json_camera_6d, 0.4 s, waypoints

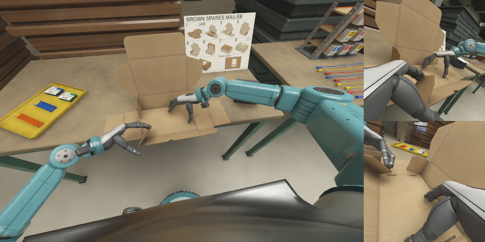R -11 -27 589, -27 76 59, -83 -50 26, 96, tips 16 -9 122, 21 104 125, 4 106 125. L -151 70 472, 89 32 33, -9 82 -56, 96, tips 15 12 123, 21 -105 124, 4 -106 125. Base. Head -10 56. Camera 1310, 0 -56 -83
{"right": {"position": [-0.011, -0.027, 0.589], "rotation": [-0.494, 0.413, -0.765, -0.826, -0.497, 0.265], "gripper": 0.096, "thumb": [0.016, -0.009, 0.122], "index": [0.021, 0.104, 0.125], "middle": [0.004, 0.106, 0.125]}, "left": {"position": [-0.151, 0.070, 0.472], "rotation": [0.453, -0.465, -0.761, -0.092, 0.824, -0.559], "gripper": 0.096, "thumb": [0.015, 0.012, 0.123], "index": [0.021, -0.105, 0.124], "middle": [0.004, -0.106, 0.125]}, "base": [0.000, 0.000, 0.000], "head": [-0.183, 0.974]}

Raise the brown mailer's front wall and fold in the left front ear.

{"right": {"position": [-0.010, -0.013, 0.598], "rotation": [-0.491, 0.410, -0.769, -0.827, -0.495, 0.265], "gripper": 0.085, "thumb": [0.012, -0.007, 0.123], "index": [0.021, 0.105, 0.124], "middle": [0.003, 0.101, 0.127]}, "left": {"position": [-0.203, 0.081, 0.454], "rotation": [0.461, -0.471, -0.752, -0.072, 0.825, -0.561], "gripper": 0.096, "thumb": [0.015, 0.012, 0.123], "index": [0.021, -0.105, 0.125], "middle": [0.004, -0.106, 0.125]}, "base": [0.000, 0.000, 0.000], "head": [-0.183, 0.974]}
